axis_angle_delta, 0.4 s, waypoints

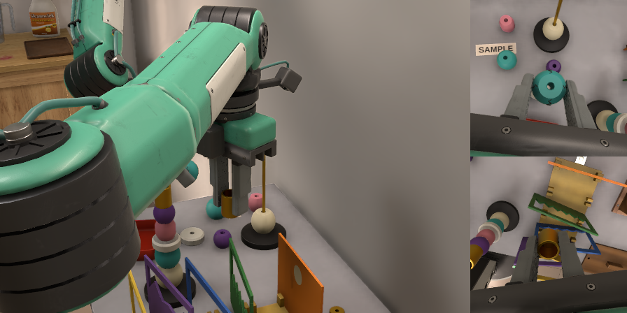R 529 -254 198, -1 0 -100, 49 -87 0, 23. L 514 -41 136, 57 -10 -81, -18 -98 0, 36. Camera 344 -905 590, 25 86 -44, 96 -29 -2

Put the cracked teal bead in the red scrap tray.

right position: 0.0 0.0 0.0; gripper: 0.0
left position: -9.5 1.8 -6.1; rotation: 0.52 0.85 0.05 0.3; gripper: 3.0
